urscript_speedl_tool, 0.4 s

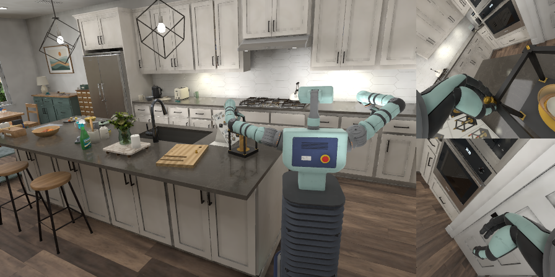R 1124 534 1789, 0 100 0, 96 0 -29, 26, tips 13 19 105, 20 59 106, 6 58 105. L 231 584 2088, 0 100 0, -86 1 -51, 11, tips 15 -28 104, 20 -52 105, 5 -50 105. Base. Camera 786, -2 31 95, 100 6 0

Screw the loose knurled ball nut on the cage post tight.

speedl(in_tool([0.000, 0.000, 0.000, 0.00, 0.00, 0.00]), a=5) # right
rq_move(171) # right
set_thumb([0.000, 0.000, 0.000]) # right
set_index([0.000, 0.000, 0.000]) # right
set_middle([0.000, 0.000, 0.000]) # right
speedl(in_tool([0.000, 0.000, 0.000, 0.00, 0.00, 0.00]), a=5) # left
rq_move(205) # left
set_thumb([0.011, 0.046, 0.015]) # left
set_index([0.003, -0.028, 0.007]) # left
set_middle([-0.001, -0.022, 0.007]) # left
set_base([0.000, 0.000, 0.000])
